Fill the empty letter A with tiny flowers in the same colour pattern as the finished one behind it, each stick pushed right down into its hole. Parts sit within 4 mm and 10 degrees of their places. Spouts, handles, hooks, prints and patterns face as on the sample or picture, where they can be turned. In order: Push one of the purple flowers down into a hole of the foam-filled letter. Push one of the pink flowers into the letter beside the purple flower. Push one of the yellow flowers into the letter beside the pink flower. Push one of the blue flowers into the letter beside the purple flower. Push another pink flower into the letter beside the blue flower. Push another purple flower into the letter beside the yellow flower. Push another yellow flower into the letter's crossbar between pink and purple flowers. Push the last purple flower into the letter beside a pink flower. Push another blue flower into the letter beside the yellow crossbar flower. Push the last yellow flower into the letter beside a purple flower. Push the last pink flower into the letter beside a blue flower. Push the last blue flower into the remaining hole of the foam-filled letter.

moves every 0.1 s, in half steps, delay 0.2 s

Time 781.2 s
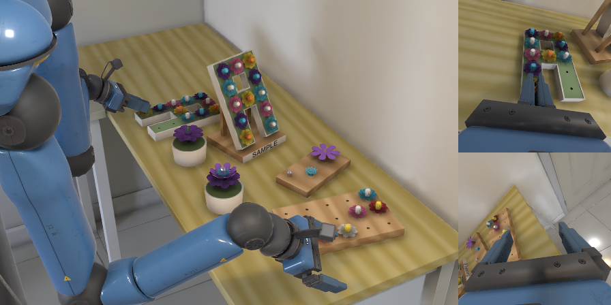C533 R544699458570565530504538408094e431695441 L435719643577555533539501408009e404696546

L502502501
L502502501
hold
hold
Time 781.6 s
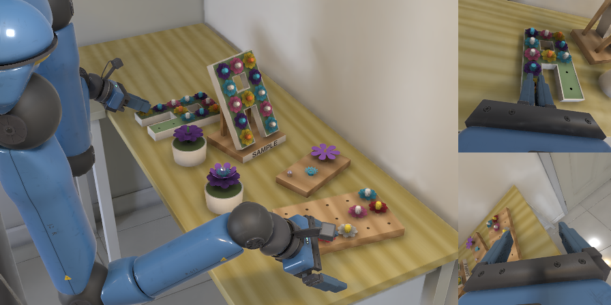C533 R544699458570565530504538408094e431695441 L435718643576556532539500408009e404696546

L499500502500500500500
hold
hold
hold
L500500500500500500500
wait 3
L500500500500500500516
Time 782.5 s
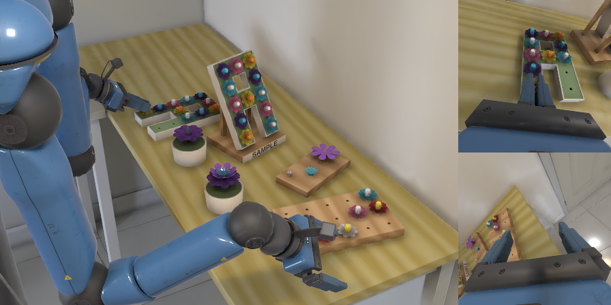C533 R544699458570565530504538408094e431695441 L435718643577556532539500408009e404696546

hold
hold
hold
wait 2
L500498500
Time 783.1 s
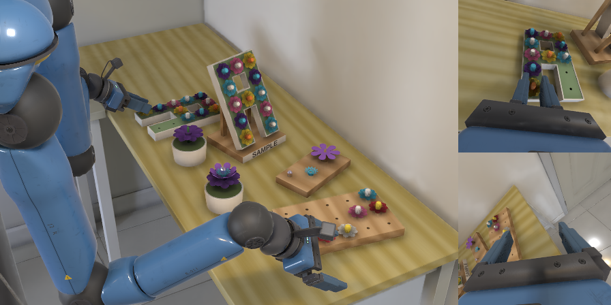C533 R544699458570565530504538408094e431695441 L435718643577556532539500408025e404696546

L501490503499500502500
L502476501
L506454494
L514436485500504500500
L529426469500512500500
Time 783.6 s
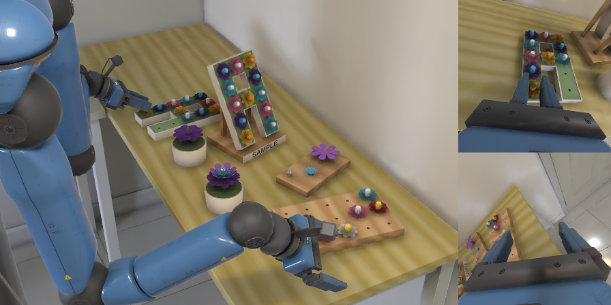C533 R544699459570565530504538408094e431695441 L436714643576556532539500408025e404696547

L544422452500516500500
L557428439500520500500
L562438430500522500500
L567448426498522499500
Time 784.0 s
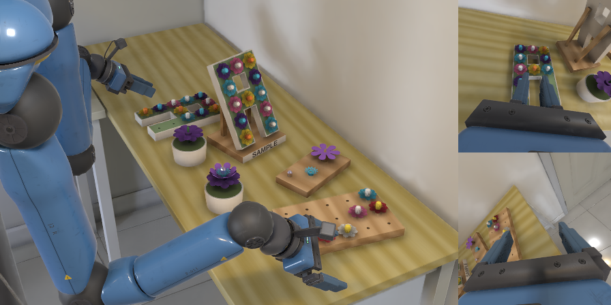C533 R544699458570565530504538408094e431695441 L443698635578557525530500405025e404696547

L569456423498522499500
L571464419500524500500
L572470418500524500500
L573476416498522499500
